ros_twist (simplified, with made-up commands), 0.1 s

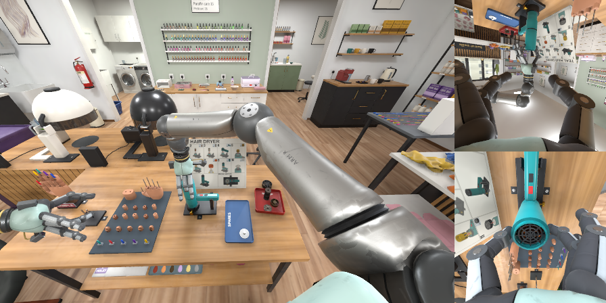R 643 -60 197, 0 -1 -100, -96 29 0, 52, tips 0 -36 144, 23 78 145, 0 34 146, -23 81 144. L 584 263 294, 16 -93 -34, 99 17 1, 61, tips 0 40 145, 23 -101 131, 0 -39 147, -23 -101 131. Base. Head -24 36. Camera 135 -33 729, 74 -32 -59, -40 -92 0

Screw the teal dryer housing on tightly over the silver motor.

right_twist: {linear: {x: -0.004, y: 0.002, z: -0.002}, angular: {x: -0.02, y: -0.05, z: -2.06}}
right_gripper: {position: 0.037}
right_thumb: {thumb_x: 0.000, thumb_y: 0.000, thumb_z: 0.000}
right_index: {index_x: 0.000, index_y: 0.000, index_z: 0.000}
right_middle: {middle_x: 0.000, middle_y: 0.000, middle_z: 0.000}
right_ring: {ring_x: 0.000, ring_y: 0.000, ring_z: 0.000}
left_twist: {linear: {x: 0.000, y: 0.000, z: 0.000}, angular: {x: 0.00, y: 0.00, z: 0.00}}
left_gripper: {position: 0.062}
left_thumb: {thumb_x: 0.000, thumb_y: 0.000, thumb_z: 0.000}
left_index: {index_x: 0.000, index_y: 0.000, index_z: 0.000}
left_middle: {middle_x: 0.000, middle_y: 0.000, middle_z: 0.000}
left_ring: {ring_x: 0.000, ring_y: 0.000, ring_z: 0.000}
cmd_vel: {linear: {x: 0.000, y: 0.000}, angular: {z: 0.00}}
head: {pan: 0.00, tilt: 0.00}
